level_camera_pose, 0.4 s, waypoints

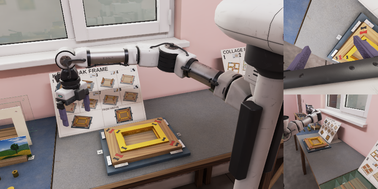R -266 431 728, -1 100 0, 47 0 88, 107. Base. Camera 613, -2 44 90, 100 5 0
R434608432499600500547500588107 B500500500

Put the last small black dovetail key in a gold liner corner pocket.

R432607431499600500547500588110 B499500500
